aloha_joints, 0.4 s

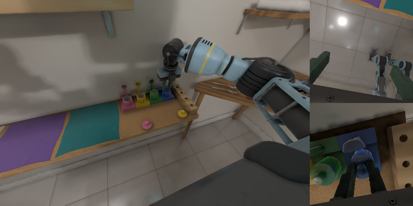R joints 122 37 -83 76 -98 90 -139, 646 -254 84, 11 0 -99, -2 -100 0, 23. L joints 29 113 30 128 122 -93 46, 353 352 240, 0 0 -100, 0 -100 0, 110. Torso joints 290. Base. Head -20 46. Camera 225 -28 442, 65 -24 -72, -35 -94 0
[0.505, 1.965, 0.520, 2.231, 2.131, -1.631, 0.802, 1.00, 2.123, 0.637, -1.442, 1.334, -1.703, 1.574, -2.434, 0.21, 0.290, 0.000, 0.000, 0.000, -0.352, 0.800]

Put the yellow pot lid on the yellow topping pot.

[0.505, 1.965, 0.519, 2.231, 2.131, -1.631, 0.802, 1.00, 2.127, 0.637, -1.440, 1.334, -1.701, 1.578, -2.434, 0.31, 0.290, 0.000, 0.000, 0.000, -0.352, 0.800]
